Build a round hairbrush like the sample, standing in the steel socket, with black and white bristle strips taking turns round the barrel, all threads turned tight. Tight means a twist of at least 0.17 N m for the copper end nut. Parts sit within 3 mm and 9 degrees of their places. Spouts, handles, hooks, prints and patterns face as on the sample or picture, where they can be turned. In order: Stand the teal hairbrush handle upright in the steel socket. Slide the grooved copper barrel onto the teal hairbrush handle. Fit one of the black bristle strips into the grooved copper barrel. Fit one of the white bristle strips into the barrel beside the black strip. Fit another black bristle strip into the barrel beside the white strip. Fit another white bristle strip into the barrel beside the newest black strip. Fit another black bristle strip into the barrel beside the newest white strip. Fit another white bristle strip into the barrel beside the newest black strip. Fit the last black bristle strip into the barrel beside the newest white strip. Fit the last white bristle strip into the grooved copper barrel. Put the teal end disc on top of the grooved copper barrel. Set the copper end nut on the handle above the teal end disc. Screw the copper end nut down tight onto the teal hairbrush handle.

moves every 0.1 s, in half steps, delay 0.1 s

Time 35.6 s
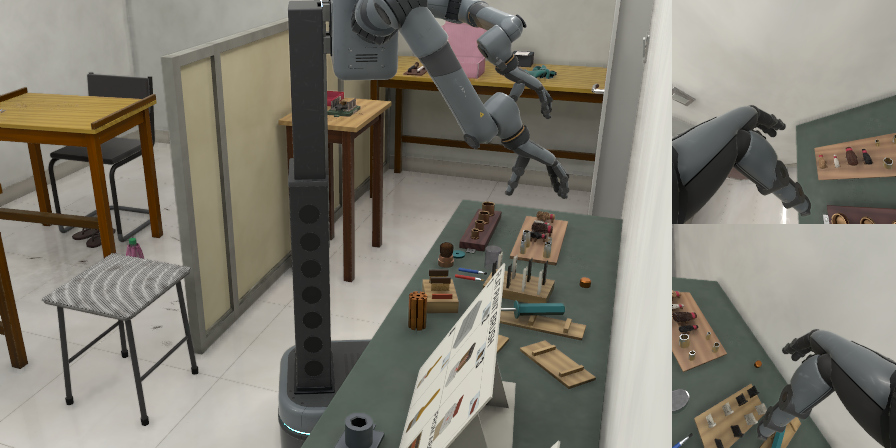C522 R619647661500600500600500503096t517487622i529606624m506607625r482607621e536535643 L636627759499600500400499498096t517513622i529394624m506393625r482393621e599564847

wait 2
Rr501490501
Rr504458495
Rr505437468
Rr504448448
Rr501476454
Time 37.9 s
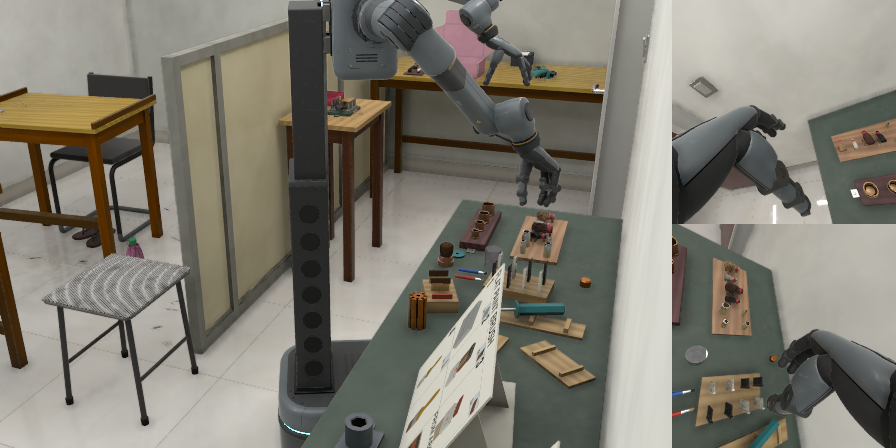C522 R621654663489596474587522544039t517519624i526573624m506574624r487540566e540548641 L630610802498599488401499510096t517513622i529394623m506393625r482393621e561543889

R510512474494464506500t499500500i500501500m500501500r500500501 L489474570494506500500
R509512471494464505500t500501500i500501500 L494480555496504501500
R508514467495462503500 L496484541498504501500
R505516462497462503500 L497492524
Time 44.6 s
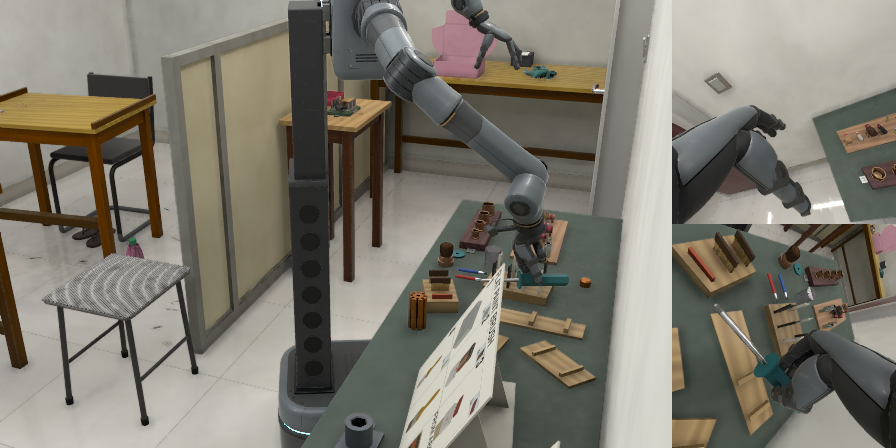C522 R613682623534589470501532595018t517529623i525563624m506564624r486543557e541571642 L627604818497599484401499515096t517513622i529394623m506393625r482393621e544535893

R502476501
hold
hold
hold
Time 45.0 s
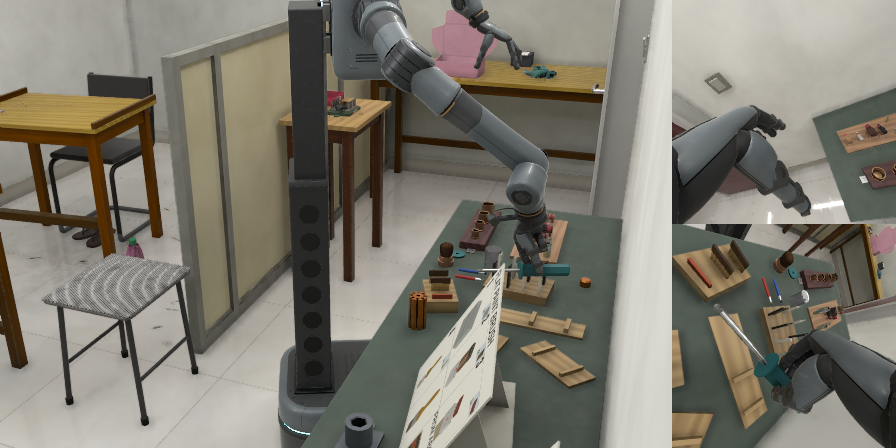C522 R613679623534589470501531595018t517529623i525563624m506564624r486543557e540568642 L627604818497599484401499515096t517513622i529394623m506393625r482393621e544535893

hold
R496492501498496501500
R492482500494494505500
R487470500491490510500
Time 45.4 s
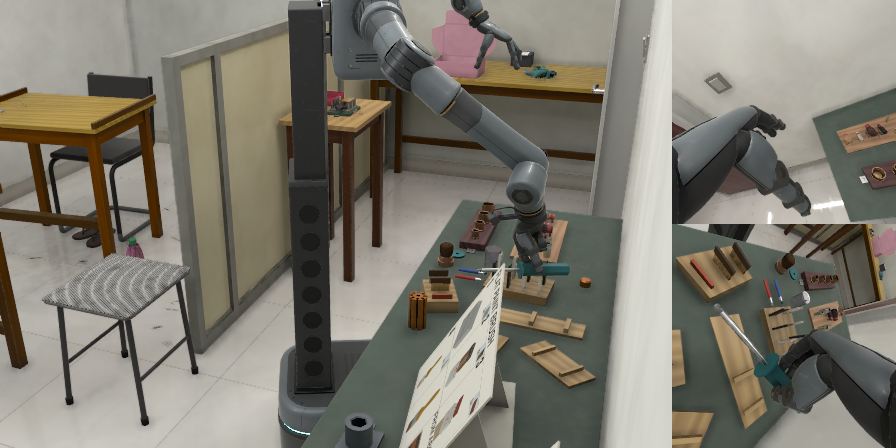C522 R612678623533589470499533595018t517529623i525563624m506564624r486543557e540568642 L627604818497599484401499515096t517513622i529394623m506393625r482393621e544535893

R482460499485486514500
R480450498482482518500
R477444499482480519500
R477444501479480521500
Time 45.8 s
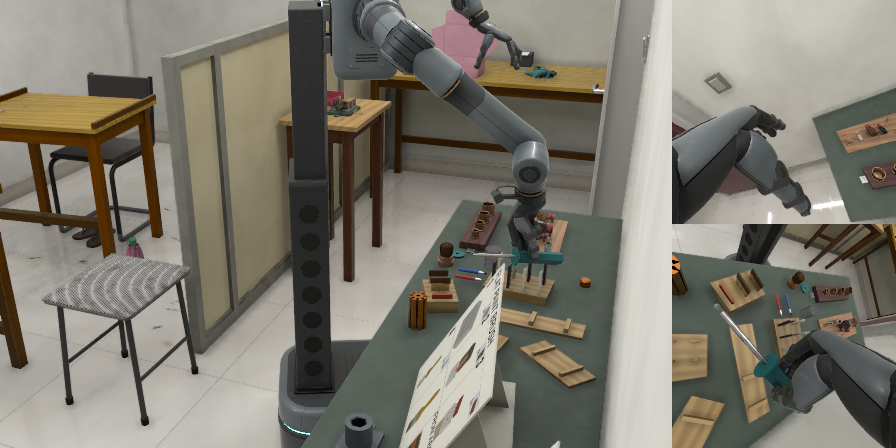C522 R608667623526589462482543588018t517529623i525563624m506564624r486543557e540555640 L627604818497599484401499515096t517513622i529394623m506393625r482393621e544535893

R477446499479482521500
R480448498482482518500
R482454499485482516500
R485462502485486514500
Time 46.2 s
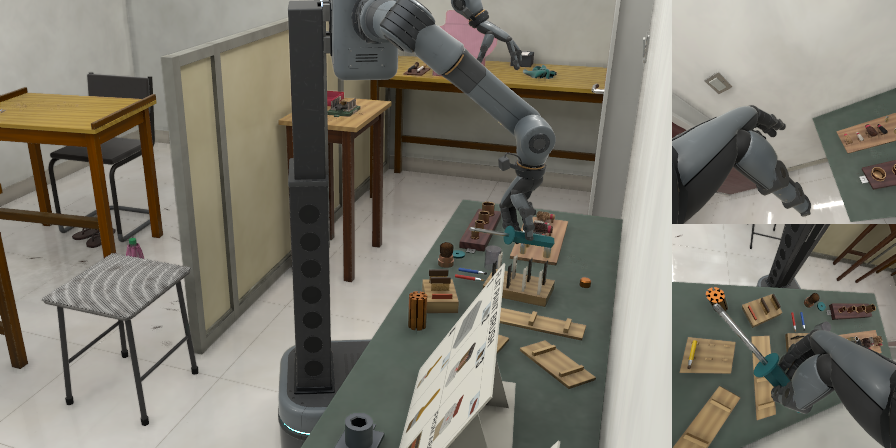C522 R603656622520586453463551577018t517529623i525563624m506564624r486543557e539545641 L627604818497599484401499515096t517513622i529394623m506393625r482393621e544535893

R487466500486488512500
R484460499485486516500
R479452500483482520500
R477446499482480519500
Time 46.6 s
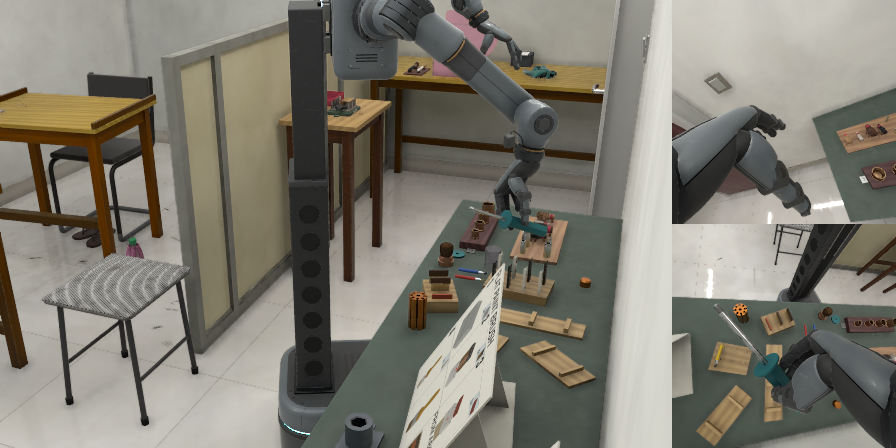C522 R599647622516582445448555566018t517529623i525563624m506564624r486543557e539540642 L627604818497599484401499515096t517513622i529394623m506393625r482393621e544535893

R477446499480482519500
R477446499480482519500
R477448501481480521500
R477446499479480521500
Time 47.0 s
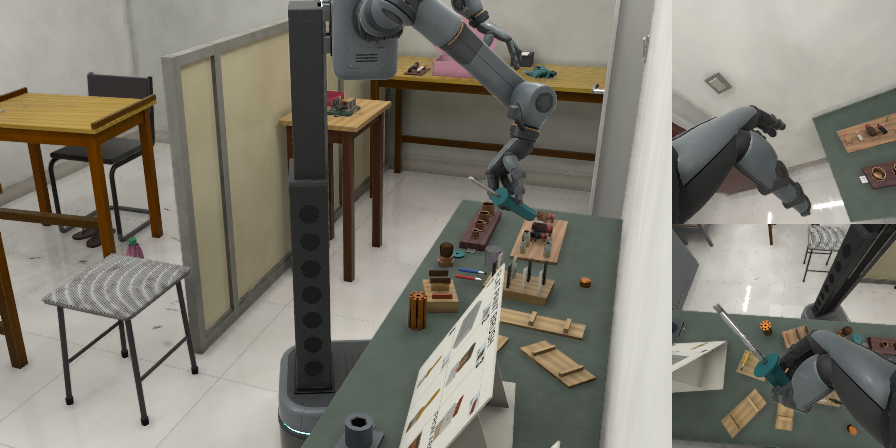C522 R594635621513575435431554548018t517529623i525563624m506564624r486543557e538533643 L627604818497599484401499515096t517513622i529394623m506393625r482393621e544535893

R477446499479480521500
R475446499481480521500
R475448499482480519500
R477452499482482518500
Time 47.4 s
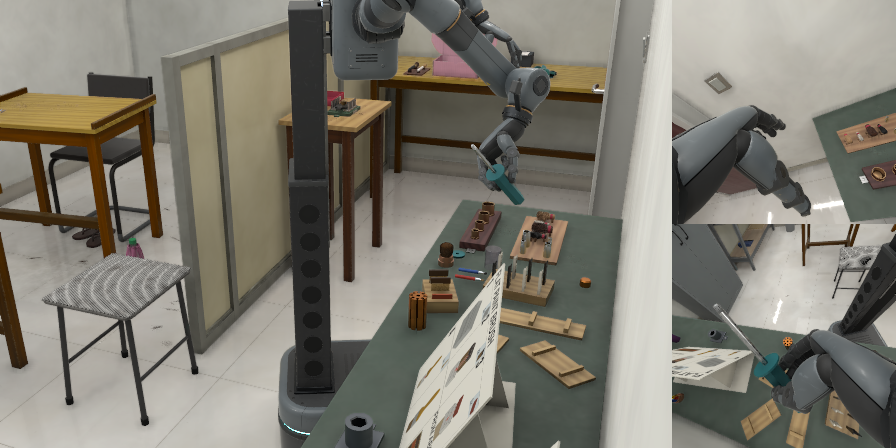C522 R588622621513567427417548528018t517529623i525563624m506564624r486543557e537525646 L627604818497599484401499515096t517513622i529394623m506393625r482393621e544535893

R480458498483486516500
R486468498486490510500
R490482499493494508500
R496492499496496505500
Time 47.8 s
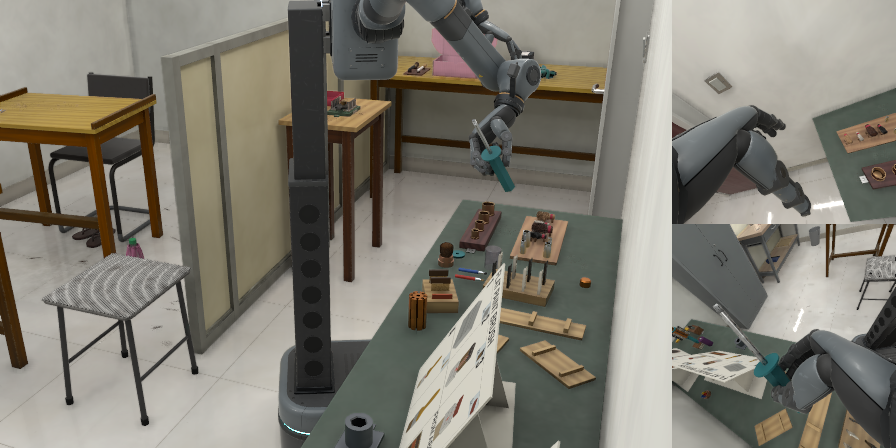C522 R585615620514561422411542517018t517529623i525563624m506564624r486543557e536521648 L627604818497599484401499515096t517513622i529394623m506393625r482393621e544535893

hold
hold
R498500501
hold
B500500505
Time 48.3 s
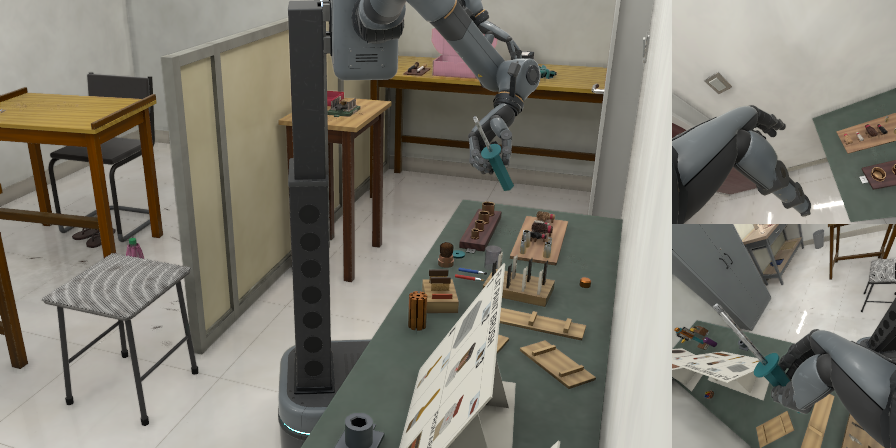C522 R585615620514560421410542515018t517529623i525563624m506564624r486543557e536521648 L627604818497599484401499515096t517513622i529394623m506393625r482393621e544535893

B500500513
B500500523
R501498502 B500500532
R503498505 L499500504 B500500540
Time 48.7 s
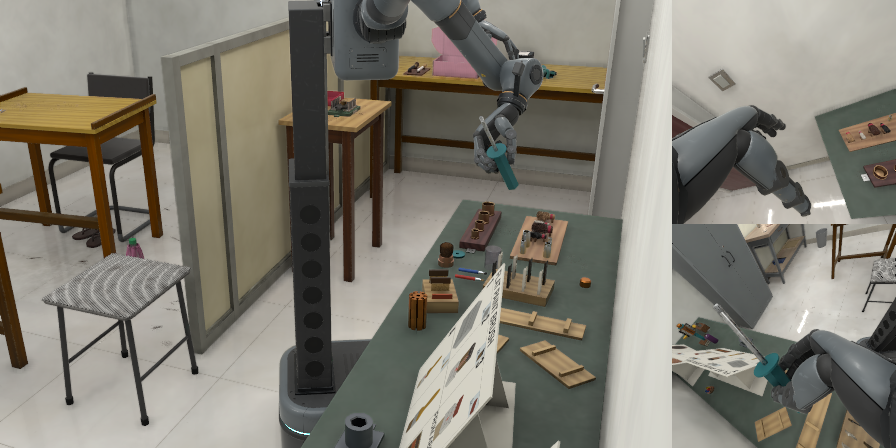C522 R592615623518560422410542511018t517529623i525563624m506564624r486543557e543521650 L625604823498599484401499511096t517513622i529394623m506393625r482393621e537535895

B500500548
L499500504 B500500554
B500500560
R500498500 B500500565
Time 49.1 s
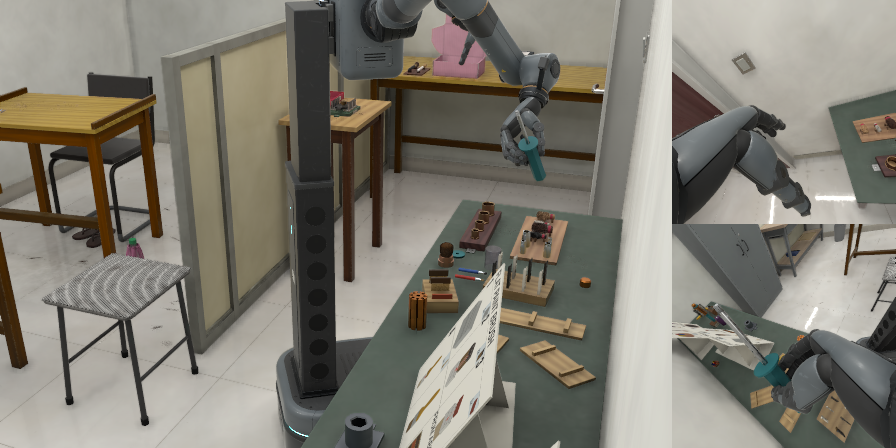C522 R613615638530560426409542498018t517529623i525563624m506564624r486543557e562521656 L615604841500599484400499495096t517513622i529394623m506393625r482393621e516535897

B500500571
R499498502 L498500501 B500500575
R499498504 B500500578
B500500581
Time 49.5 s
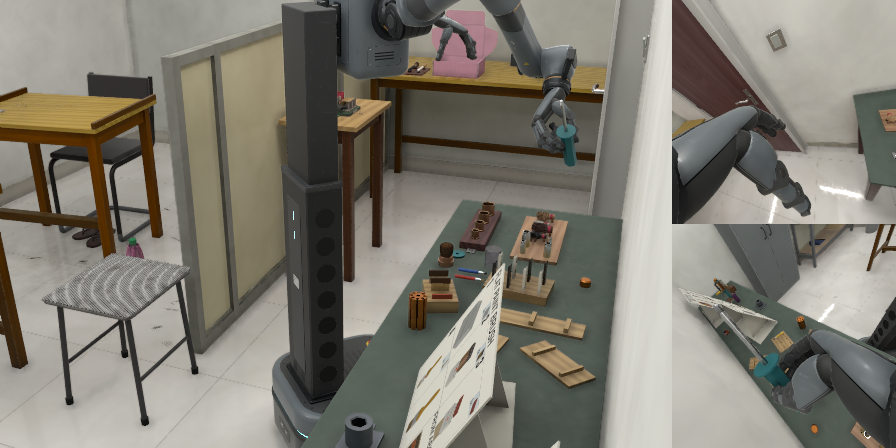C522 R639615663545560434412542478018t517529623i525563624m506564624r486543557e586522671 L597604861504599484404499474096t517513622i529394623m506393625r482393621e487535895

B500500582
B500500582
B500500579
B500500578
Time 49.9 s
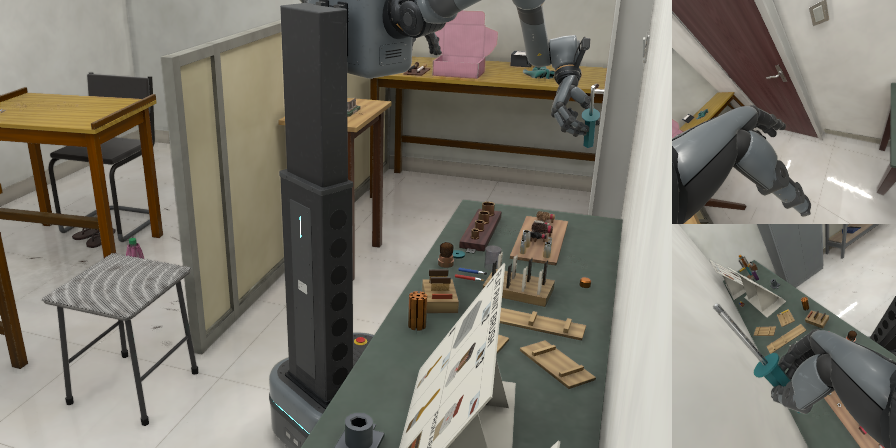C522 R661615698560560447420542457018t517529623i525563624m506564624r486543557e607522692 L571604880508599485413499451096t517513622i529394623m506393625r482393621e456535885

B500500575
B500500571
B500500565
B500500559
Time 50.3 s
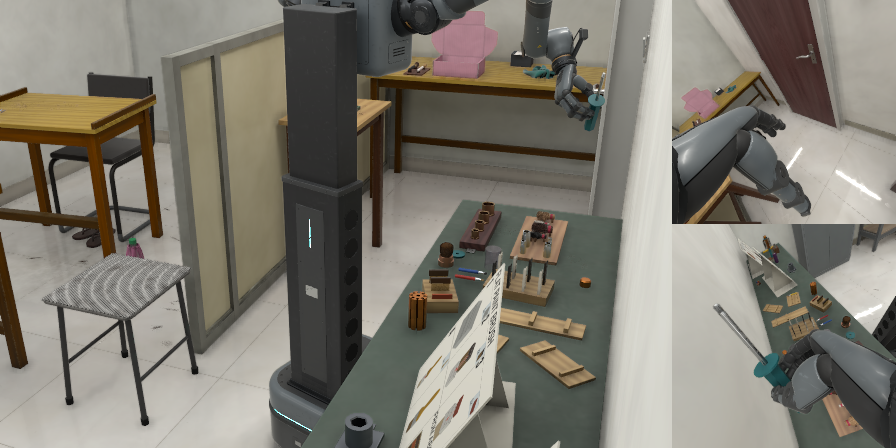C522 R673615733570560462432542440018t517529623i525563624m506564624r486543557e622522715 L544604890511599487426499432096t517513622i529394623m506393625r482393621e432535870

B500500553
R501500498 B500500545
B500500537
R501500498 L502500499 B500500528
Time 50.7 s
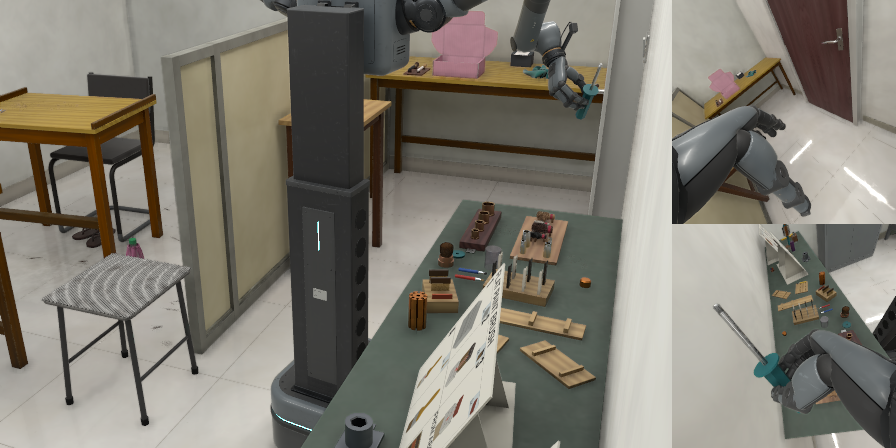C522 R676615759575560473442542430018t517529623i525563624m506564624r486543557e628522731 L525604894513599489438499422096t517513622i529394623m506393625r482393621e418535857

R499500496 B500500521
L502498501 B500500511
L502498501 B497500504
R501498498 B487500499
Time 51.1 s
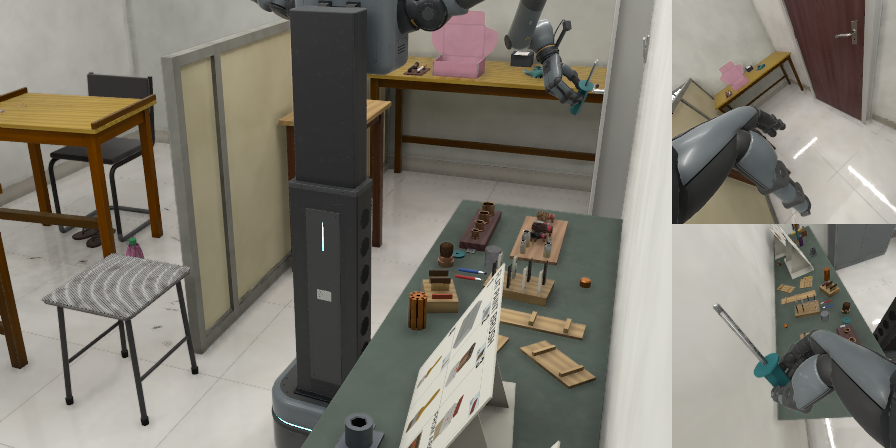C522 R676615767577560477446542427018t517529623i525563624m506564624r486543557e629521736 L518604894513599490442499419096t517513622i529394623m506393625r482393621e414535853

B471500499
B458500499
B451500499
R490494484502500499500t504524492m500489496 B452500499
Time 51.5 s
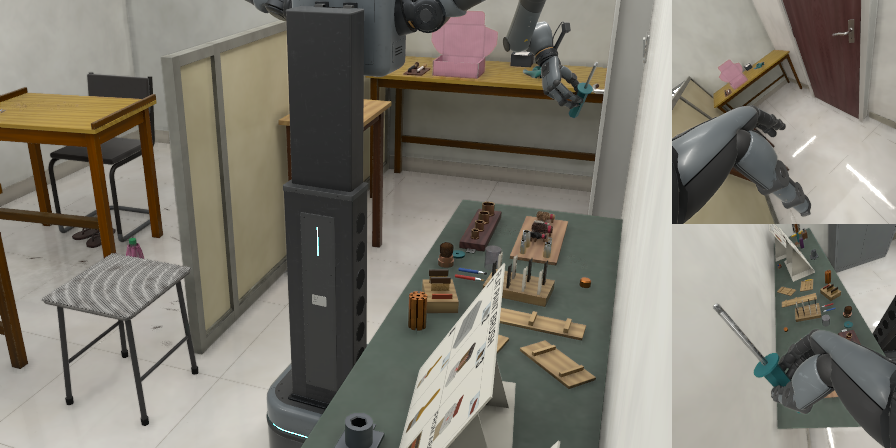C522 R672616759576560477445541427018t517529623i525563624m506564624r486543557e624521726 L515605886513599489442498419096t517513622i529394623m506393625r482393621e410536844

B459500500
B473500500
B489500500
B499500496
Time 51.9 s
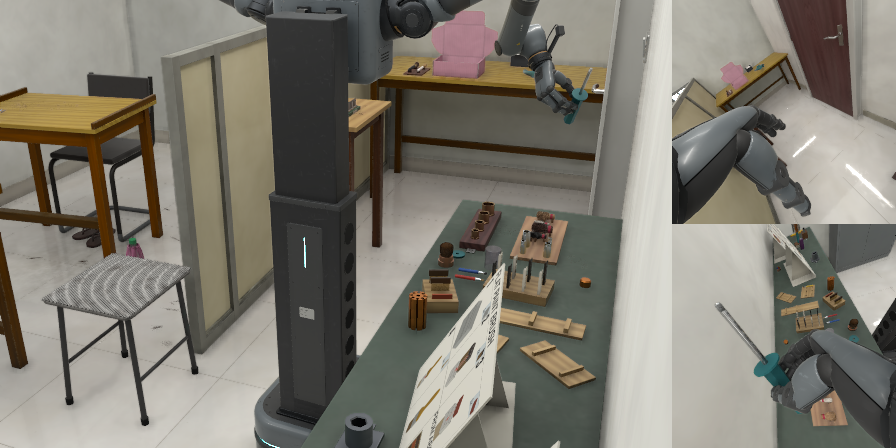C522 R663614738577560478446543428018t518529623i525563624m506564624r486543557e616521709 L505603866514599491442500419096t517513622i529394623m506393625r482393621e402535828

B502500489
B501500480
L497496491 B500500473
R496498486 L498494487 B500500466
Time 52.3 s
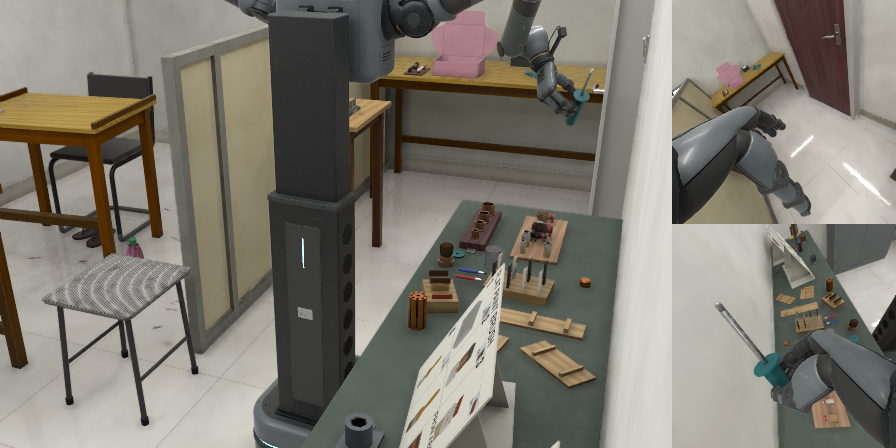C522 R664615737576560475443542429018t518529623i525563624m506564624r486543557e616521706 L510605869513599489439499420096t517513622i529394623m506393625r482393621e405535831

B500500460
B500500454
R503500505 B500500448
B500500443
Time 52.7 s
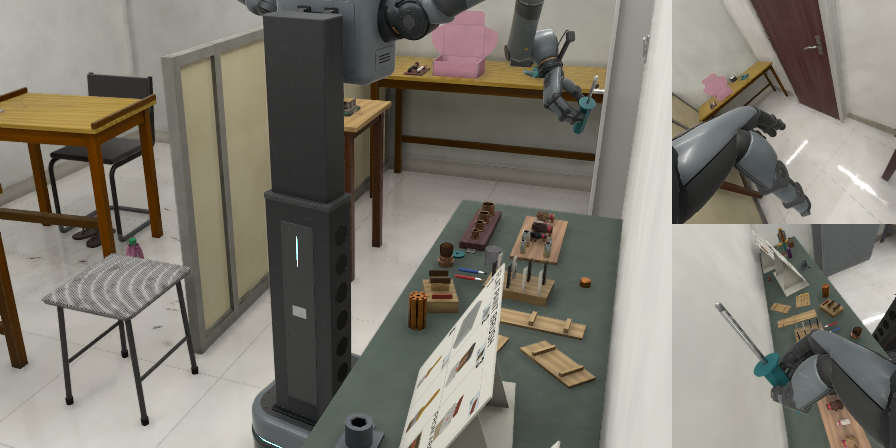C522 R661615712572560465434542438018t518529623i525563624m506564624r486543557e608521688 L528604865511599488429499430096t517513622i529394623m506393625r482393621e420535845

L501500498 B500500437
B500500432
B500500428
B500500424
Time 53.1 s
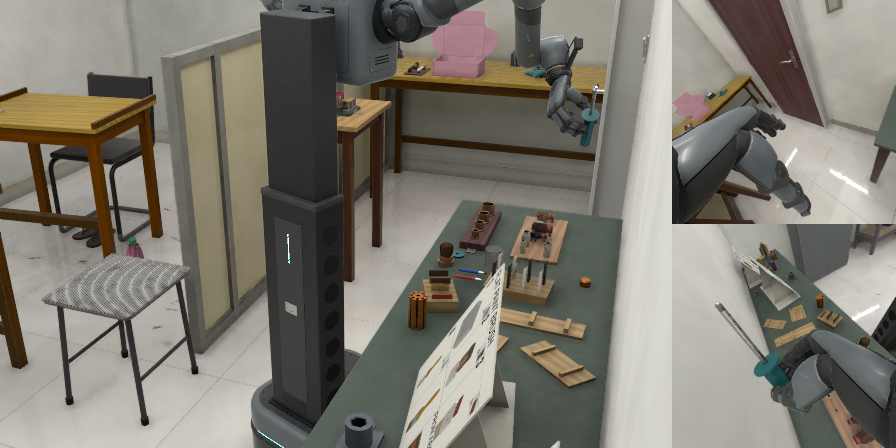C522 R652615681563560451423542452018t518529623i525563624m506564624r486543557e595521667 L551604857509599486416499445096t517513622i529394623m506393625r482393621e443536859

R500500500 B500500422
R500498500500502500500 L499500502 B500500419
R498498499 B500500418
B500500417
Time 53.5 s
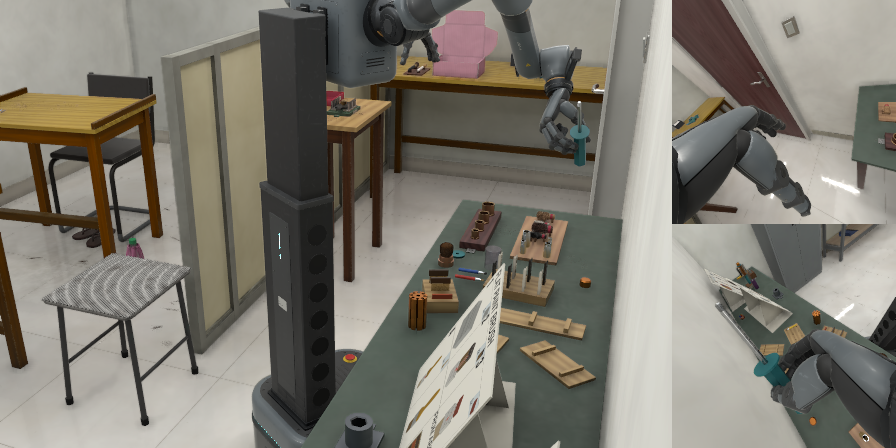C522 R634615646549560437414542472018t518529623i525563624m506564624r486543557e574521646 L578604841505599484406499467096t517513622i529394623m506393625r482393621e473536869

B500500416
B500500417
B500500418
B500500419
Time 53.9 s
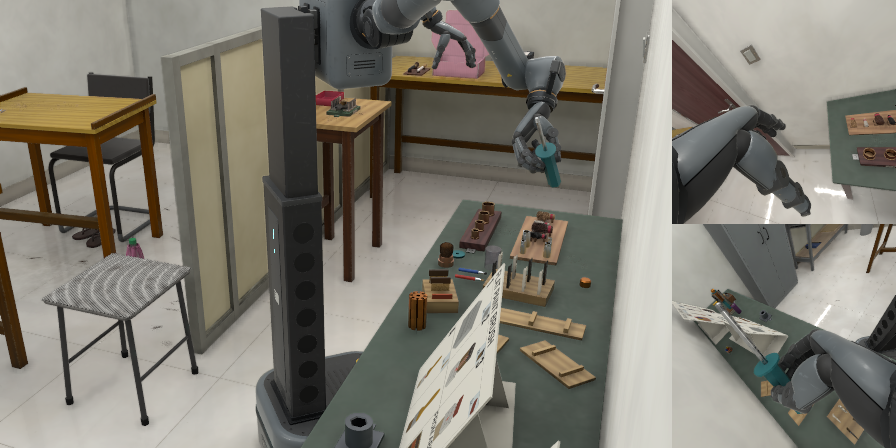C522 R605615615532560427409542495018t518529623i525563624m506564624r486543557e548521630 L600604817501599483400499491096t517513622i529394623m506393625r482393621e506536871

B500500423
B500500425
B500500428
B500500433
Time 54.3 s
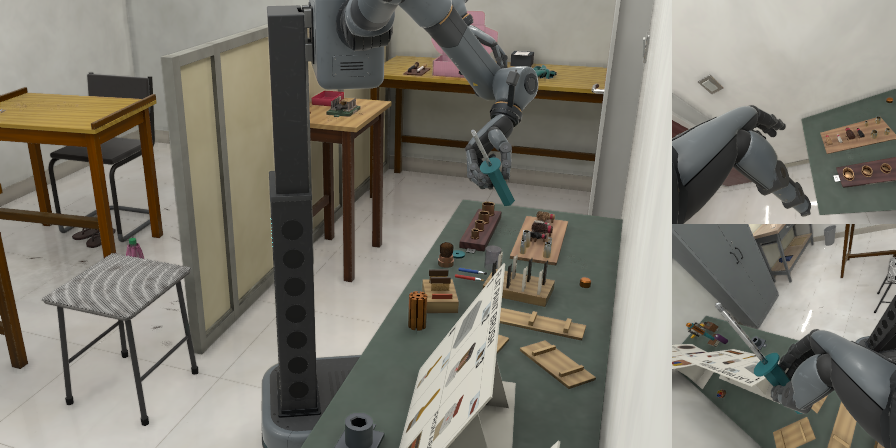C522 R572615593514560421411542517018t518529623i525563624m506564624r486543557e521521621 L615604792497599484401499515096t517513622i529394623m506393625r482393621e536536866

B500500438
Rt502524491 B500500443
R501498502 B500500449
B500500455
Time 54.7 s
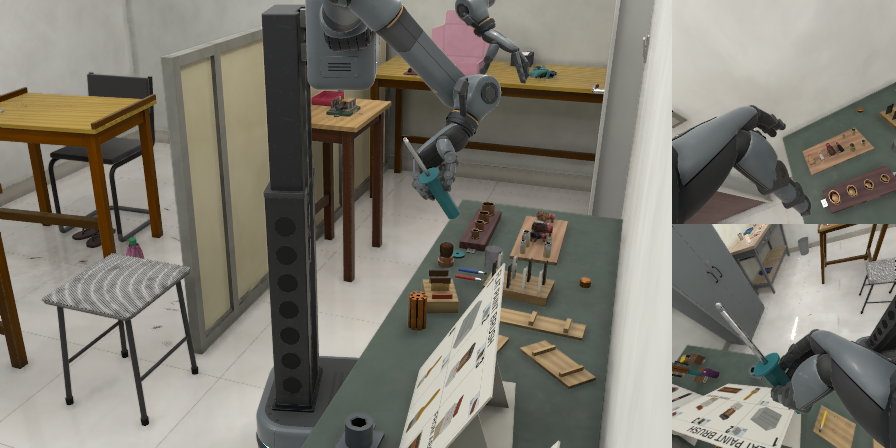C522 R543615582499560420415542533018t517529623i525563624m506564624r486543557e499521619 L622604769494599485406499533096t517513622i529394623m506393625r482393621e558536857

L499500502 B500500461
B500500468
L499500504 B500500475
R501498502 B500500482
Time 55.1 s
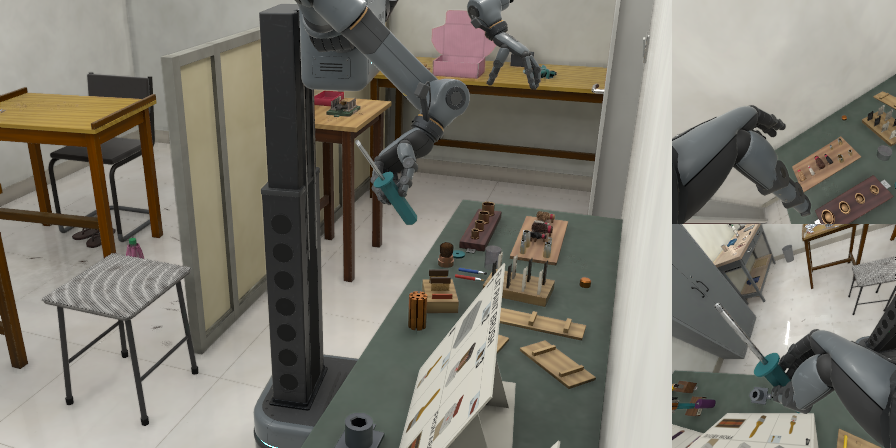C522 R527615579491560421419542542018t517529623i525563624m506564624r486543557e488521620 L625604756492599485410499543096t517513622i529394623m506393625r482393621e567536852

R503498503500498500500 L501500504 B500500489
hold
hold
B500500500
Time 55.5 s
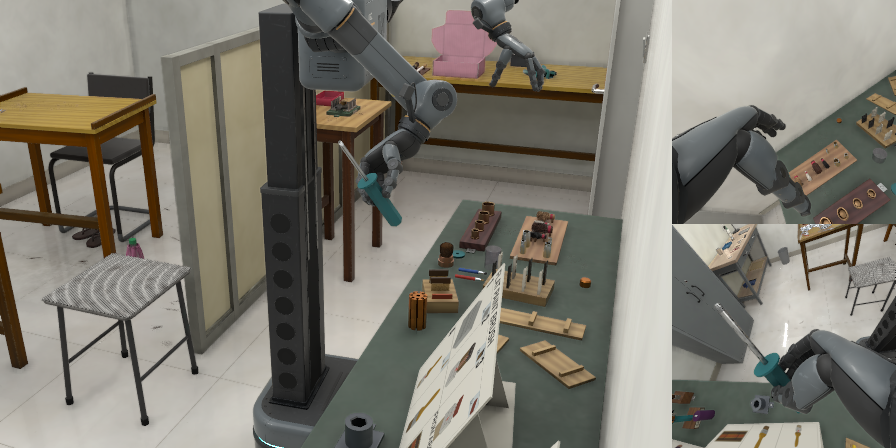C522 R521615578488560421421542544018t517529623i525563624m506564624r486543557e484521620 L625604752492599486411499546096t517513622i529394623m506393625r482393621e571535849

R500502500 L500504500
R500512500e500512500 L500512500e500514500
R500526500e499526502 L500526500e500528500
R499538502e499538502 L500538500e500538500
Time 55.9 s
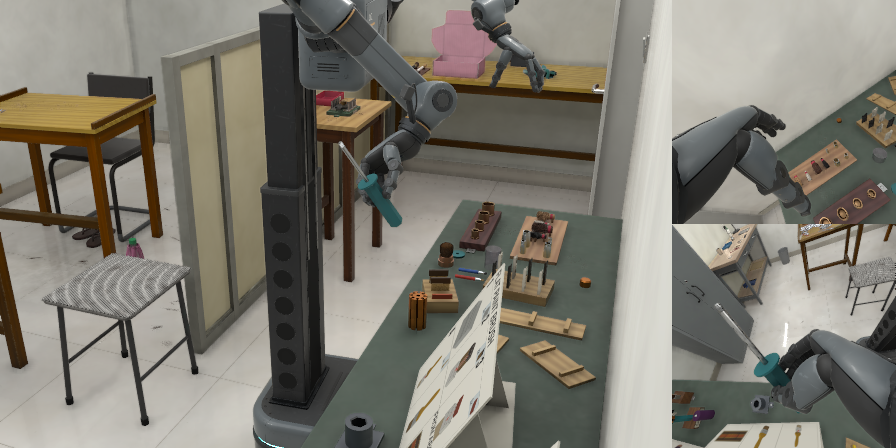C522 R521617578488560421421542544018t517529623i525563624m506564624r486543557e484524620 L625606752492599486411499546096t517513622i529394623m506393625r482393621e571539849

R499546502e501544498 L500546500e500544500
R500550500e499550496 L500550500e502544501
R500546500e499546498 L499548502e502542501
R500538500e500538500 L500540500e500540500
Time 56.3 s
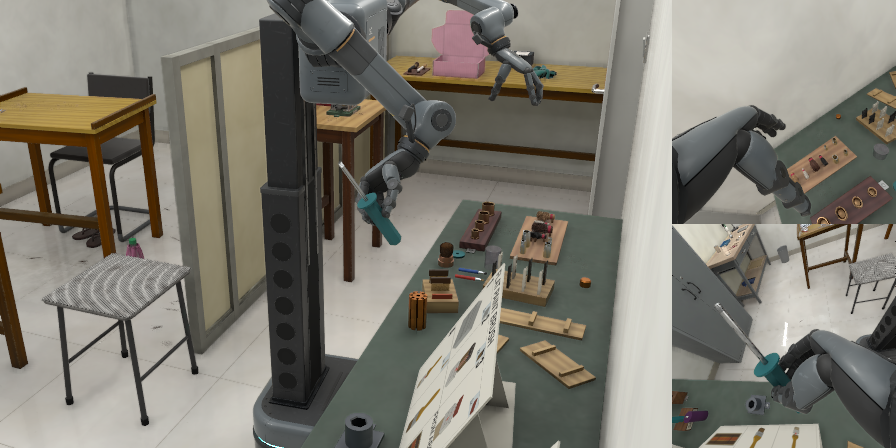C522 R521628578488560421421542544018t517529623i525563624m506564624r486543557e484535619 L625617752492599486411499546096t517513622i529394623m506393625r482393621e571548849

R500538500e500538500 L500538500e500540500
R499538502e500540500 L499540502e500540500
R499536502e499536502 L499538502e500538500
R502534501e499534502 L500536500e500536500
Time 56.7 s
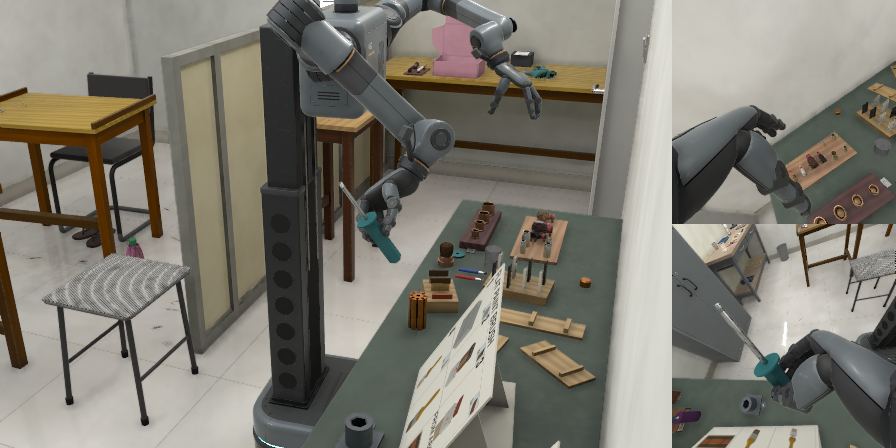C522 R521637578488560421421542544018t517529623i525563624m506564624r486543557e484543619 L625626752492599486411499546096t517513622i529394623m506393625r482393621e571557849

R500536500e499536502 L500536500e500538500
R500538500e499538502 L500538500e500540500
R500540500e500540500 L499542502e500542500
R500538500e500538500 L499538502e500540500
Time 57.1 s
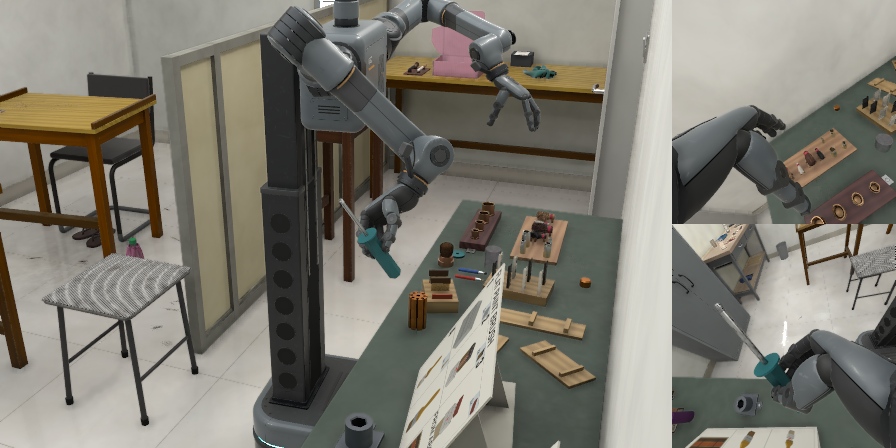C522 R521644578488560421421542544018t517529623i525563624m506564624r486543557e484550620 L625633752492599486411499546096t517513622i529394623m506393625r482393621e571563849

R499536502e499536502 L500536500e500538500
R499530502e498532506 L500530500e498538499
R500518500e500520506 L500518500e498528501
Re499506502
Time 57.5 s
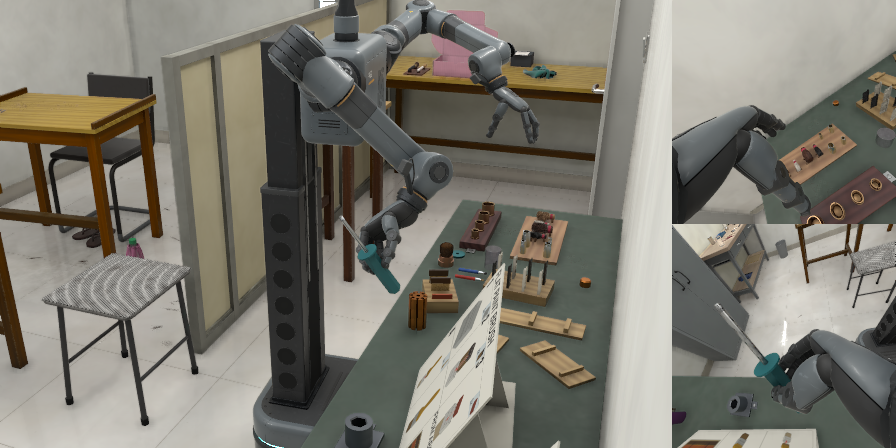C522 R521653578488560421421542544018t517529623i525563624m506564624r486543557e484559620 L625642752492599486411499546096t517513622i529394623m506393625r482393621e571573849

L498502501
hold
hold
hold
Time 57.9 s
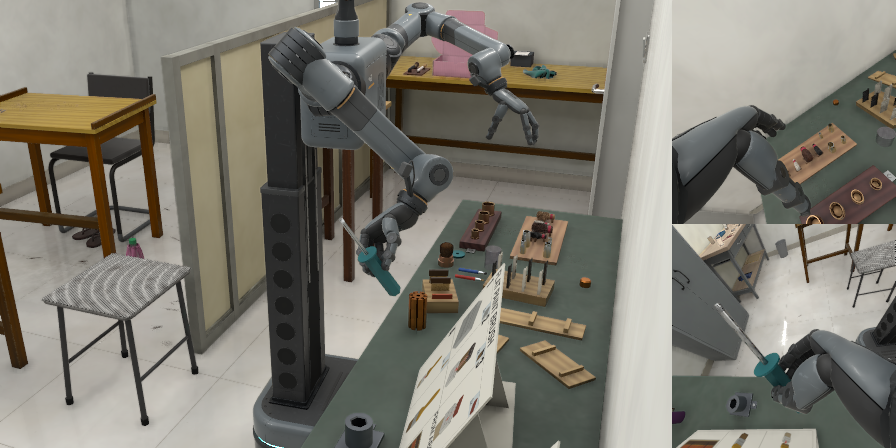C522 R521653578488560421421542544018t517529623i525563624m506564624r486543557e484559620 L625642752492599486411499546096t517513622i529394623m506393625r482393621e571573849

R499502491499498502500
R494502477496494507500
R490506457492490512500
R486510435491488516500 L500500500
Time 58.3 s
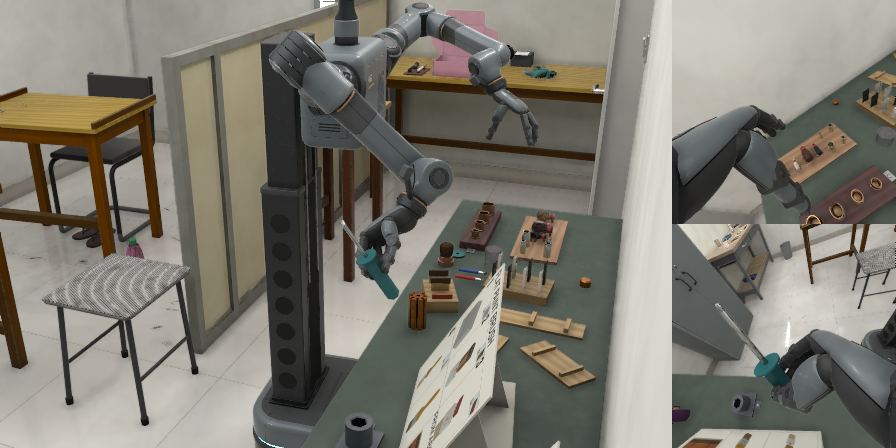C522 R520653574489558419418540541018t517529623i525563624m506564624r486543557e484560620 L625642752492599486411499546096t517513622i529394623m506393625r482393621e571573849

R483512419489484522500
R481514411489482524500
R480514408491482524500
R478512408490482526500
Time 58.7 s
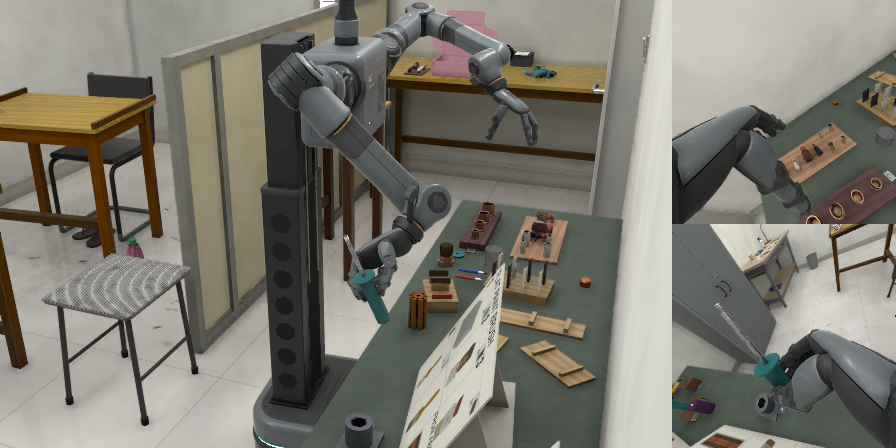C522 R516656553490550414407526526018t517529623i525563624m506564624r486543557e483573615 L625642752492599486411499546096t517513622i529394623m506393625r482393621e571573849

R478512414491484524500
R481512425491484522500
R484510435490486520500
R486512443491486516500
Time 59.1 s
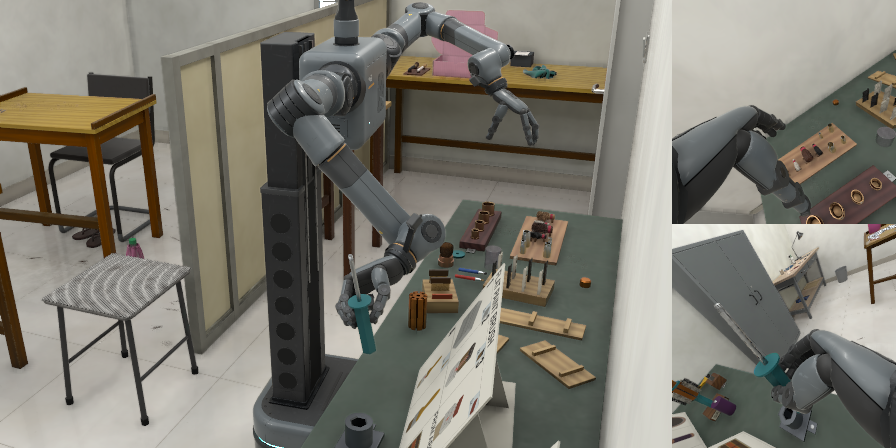C522 R511659536491542410402510514018t517529623i525563624m506564624r486543557e482585612 L625642752492599486411499546096t517513622i529394623m506393625r482393621e571573849

R484522435489482515500
R482534428488482517500
R487548446490486512500
R495554469494490506500
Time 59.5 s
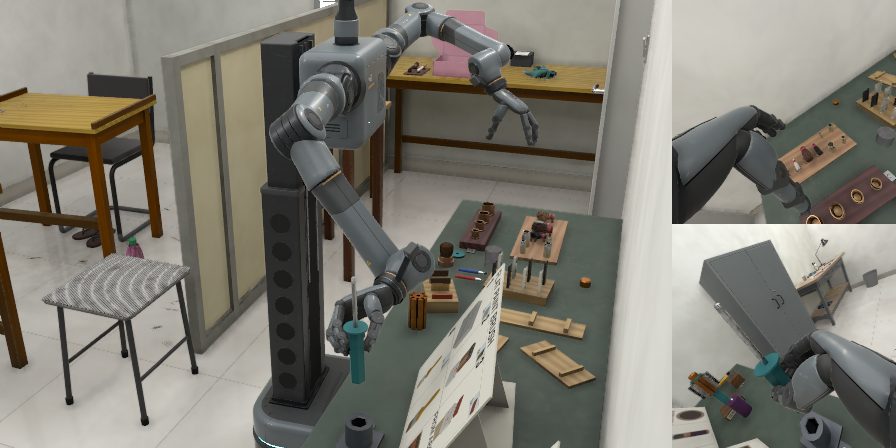C522 R508666522497535406400500503018t517529623i525563624m506564624r486543557e483599612 L625642752492599486411499546096t517513622i529394623m506393625r482393621e571573849

R499544489
R502530501
R501512502
hold
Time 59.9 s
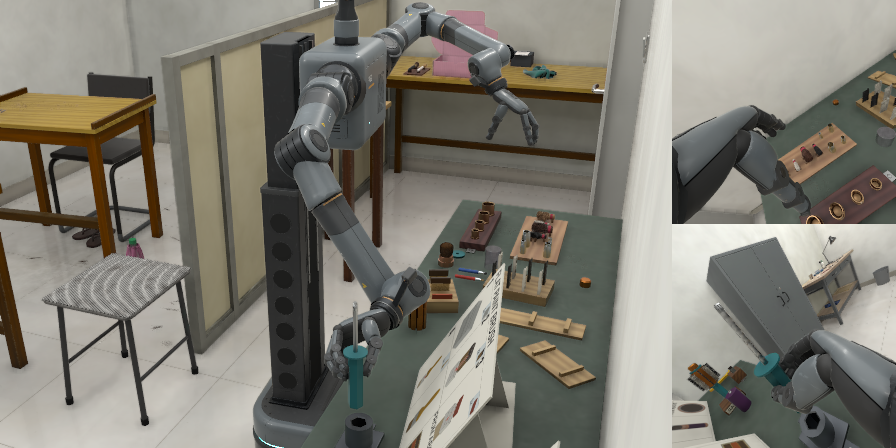C522 R508674520499534406400498501018t517529623i525563624m506564624r486543557e485605613 L625642752492599486411499546096t517513622i529394623m506393625r482393621e571573849

hold
R500500500
hold
hold
hold
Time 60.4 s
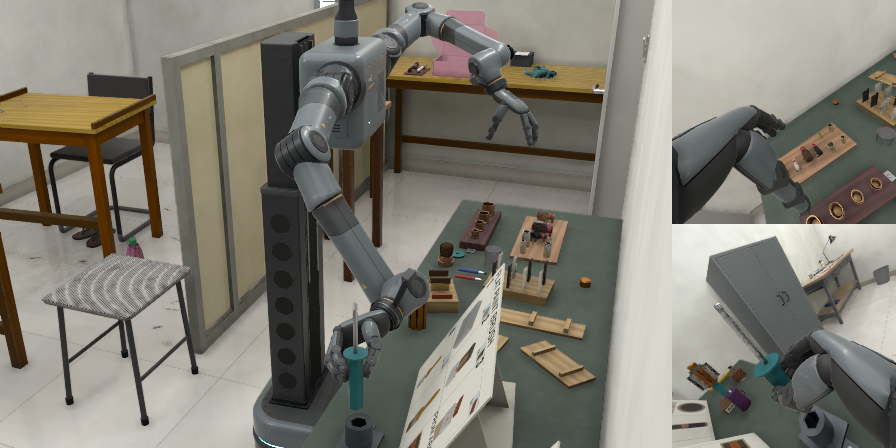C522 R508674520499534406400498500018t517529623i525563624m506564624r486543557e485606613 L625642752492599486411499546096t517513622i529394623m506393625r482393621e571573849

hold
R502510501
R504520501500502500500
R506530502500504500500
R508534502500504500500
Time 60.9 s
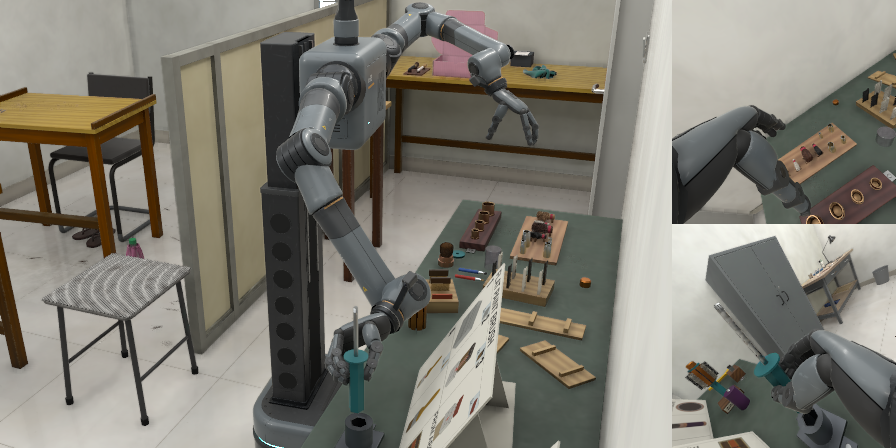C522 R508677520498534406400498502018t517529623i525563624m506564624r486543557e487610614 L625642752492599486411499546096t517513622i529394623m506393625r482393621e571573849

R506530502
R500520500
R498516501
R499512502
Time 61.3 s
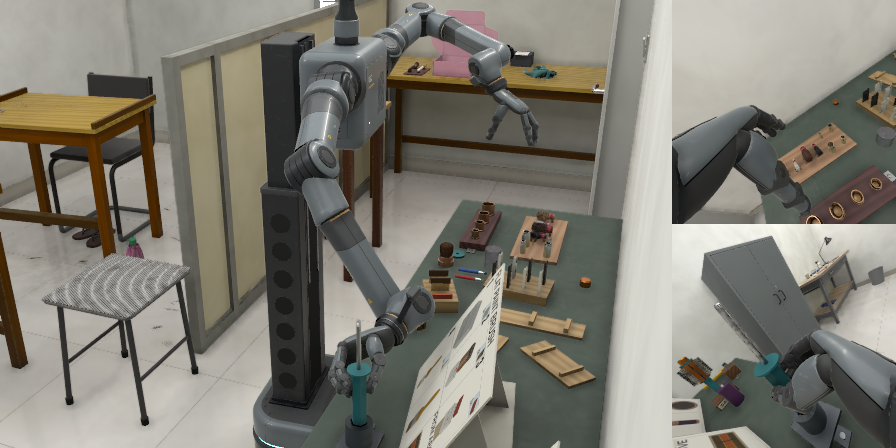C522 R509683520497534406400498503018t517529623i525563624m506564624r486543557e490616615 L625642752492599486411499546096t517513622i529394623m506393625r482393621e571573849

hold
hold
R500500500
hold
